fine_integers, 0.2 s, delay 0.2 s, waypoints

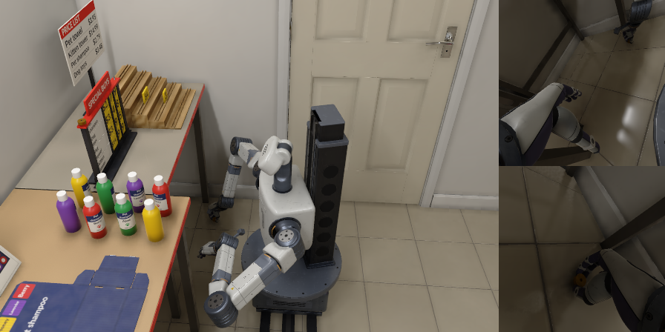R 306 -557 14, 0 1 -100, 50 -86 -1, 21, tips 15 30 124, 24 65 125, 6 66 125, -10 40 59, -21 39 54. L 344 -10 291, 1 0 -100, -62 78 0, 96, tips 15 12 123, 21 -106 124, 4 -106 125, -13 -107 122, -28 -104 102. Base. Camera 379 1358 1855, -12 -78 -61, -99 16 -2
30642,-55655,1427,-30267,-8186,-36,2054,1545,2989,12388,2360,6535,12494,601,6550,12472,-960,4025,5912,-2101,3947,5382,34406,-968,29093,-10331,29618,-43,9600,1510,1198,12309,2107,-10568,12423,400,-10622,12529,-1251,-10687,12156,-2813,-10439,10221,0,0,0

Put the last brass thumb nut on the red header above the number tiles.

30642,-55655,1827,-30268,-8099,-32,701,1616,3803,12134,2293,6101,12383,592,5983,12288,-1007,4161,5678,-2101,4047,5182,34410,-970,29092,-10331,29619,-39,9600,1510,1198,12309,2107,-10568,12423,400,-10622,12529,-1252,-10687,12155,-2813,-10439,10221,1,-13,1
